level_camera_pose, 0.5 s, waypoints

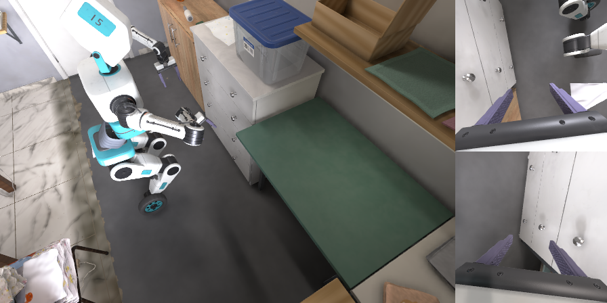R -167 1183 1006, 44 86 24, 76 -50 41, 99. L -422 1090 1384, 8 100 4, -88 9 -47, 99. Base. Camera 1452, -3 81 58, 100 4 0
R458796502544586524576450541099 L395773596508600504412509453099 B500500500

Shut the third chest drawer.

done
